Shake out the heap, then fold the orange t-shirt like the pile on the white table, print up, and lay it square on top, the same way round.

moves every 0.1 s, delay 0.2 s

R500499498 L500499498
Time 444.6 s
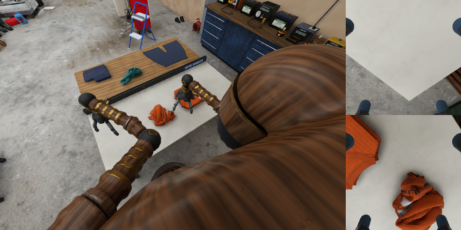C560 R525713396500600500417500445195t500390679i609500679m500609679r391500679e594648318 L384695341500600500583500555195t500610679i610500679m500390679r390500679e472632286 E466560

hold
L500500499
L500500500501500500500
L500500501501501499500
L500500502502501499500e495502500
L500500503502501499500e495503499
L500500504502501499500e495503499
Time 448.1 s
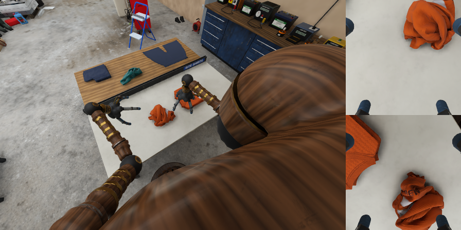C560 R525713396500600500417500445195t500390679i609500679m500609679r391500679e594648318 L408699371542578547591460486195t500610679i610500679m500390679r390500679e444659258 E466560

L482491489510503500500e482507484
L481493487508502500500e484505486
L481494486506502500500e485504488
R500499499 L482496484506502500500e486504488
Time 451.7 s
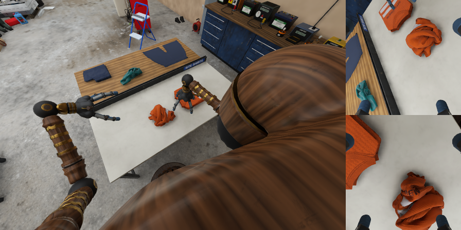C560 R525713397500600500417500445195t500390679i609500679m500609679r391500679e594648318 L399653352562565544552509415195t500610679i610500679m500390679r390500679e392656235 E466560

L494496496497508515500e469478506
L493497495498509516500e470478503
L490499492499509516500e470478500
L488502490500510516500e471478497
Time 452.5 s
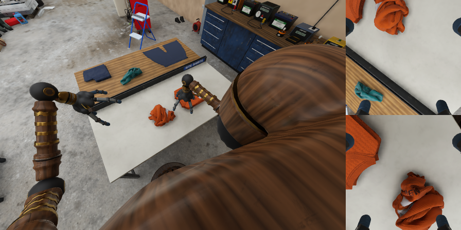C560 R526713397500600500417500445195t500390679i609500679m500609679r391500679e595648318 L391654346535590527517523404195t500610679i610500679m500390679r390500679e368639234 E466560

L488511483502515512500e480484485
L489512481501514512500e482485483
L489513479501514511500e483485483
L490514479500514510500e484485482
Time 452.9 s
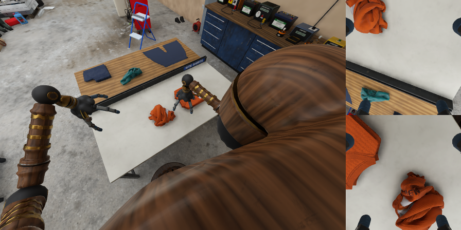C560 R526713397500600500417500445195t500390679i609500679m500609679r391500679e595648318 L385660339522594524491527404195t500610679i610500679m500390679r390500679e359632226 E466560

L491516478499514509500e486486483
L490516477499514508500e487487482
L491516475499513507500e488488481
L492516474498513507500e489488482
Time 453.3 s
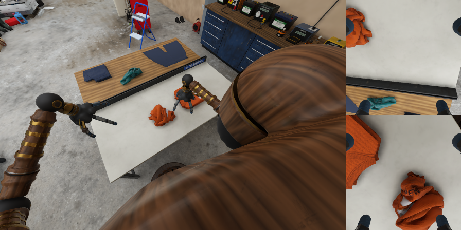C560 R526713397500600500417500445195t500390679i609500679m500609679r391500679e595648318 L381667330513597520466524409195t500610679i610500679m500390679r390500679e353627217 E466560

L492515474497512506500e490487483
L493516474497512505500e492488484
L494515474497511505500e493489484
L494515474497510504500e493490484
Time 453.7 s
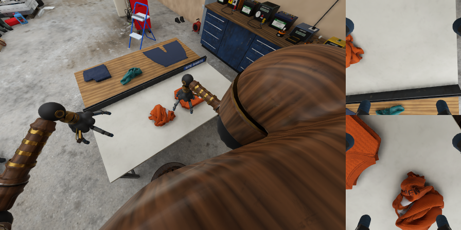C560 R526713397500600500417500445195t500390679i609500679m500609679r391500679e595648319 L377674319507599515447517417195t500610679i610500679m500390679r390500679e349622208 E466560

L495514474497510503500e494490485
L496514474497510503500e495491486
L496513475497509503500e496491487
L497512476497508502500e497492488
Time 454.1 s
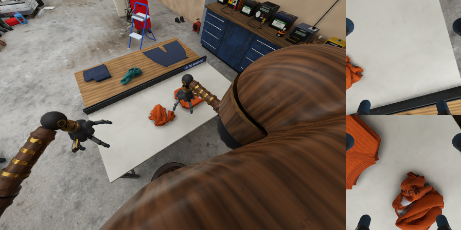C560 R526713397500600500417500445195t500390679i609500679m500609679r391500679e595648319 L374681308503599511434510426195t500610679i610500679m500390679r390500679e346617199 E466560

L497511477497507502500e497492489
L498511478497507502500e497493490
L499510479497507501500e497493491
L499508480497506501500e498494491
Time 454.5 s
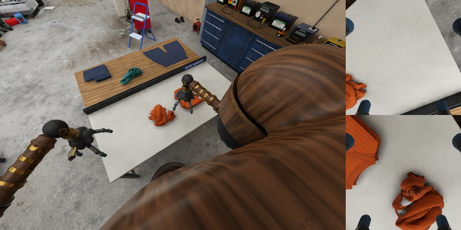C560 R526713397500600500417500445195t500390679i609500679m500609679r391500679e595648319 L373687298501600506425505434195t500610679i610500679m500390679r390500679e345614193 E466560

L499507482498505501500e499495492
L500506484498504500500e499495493
L500506485498504500500
L500505487498504500500
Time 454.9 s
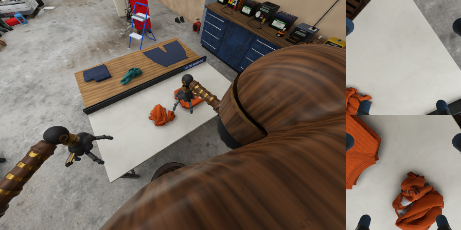C560 R526713397500600500417500445195t500390679i609500679m500609679r391500679e595648319 L372690291500600503420502440195t500610679i610500679m500390679r390500679e345612188 E466560

L501504489498503500500
L501503492499502500500
L500502494
L500501495499501500500
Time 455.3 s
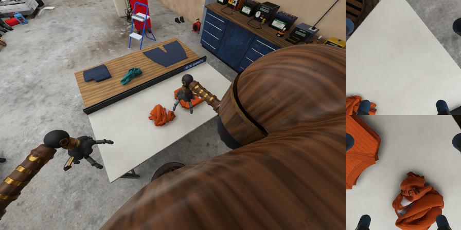C560 R526713397500600500417500445195t500390679i609500679m500609679r391500679e595648319 L372693286500600500417501444195t500610679i610500679m500390679r390500679e345611186 E466560

hold
hold
hold
hold
